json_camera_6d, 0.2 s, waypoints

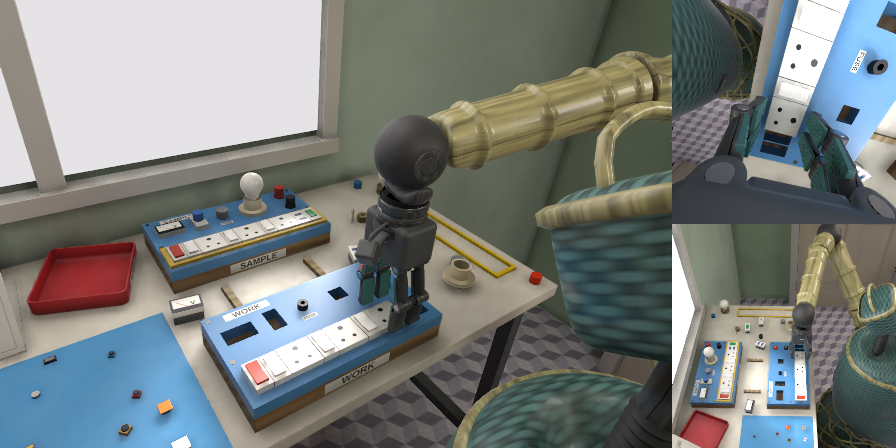R 76 113 659, -5 85 52, -56 -46 69, 54. Camera 509, 5 -85 -52
{"arm": {"position": [0.076, 0.113, 0.659], "rotation": [-0.824, 0.262, -0.502, -0.564, -0.458, 0.687], "gripper": 0.054}}

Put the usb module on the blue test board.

{"arm": {"position": [0.075, 0.088, 0.662], "rotation": [-0.839, 0.250, -0.484, -0.542, -0.464, 0.700], "gripper": 0.054}}
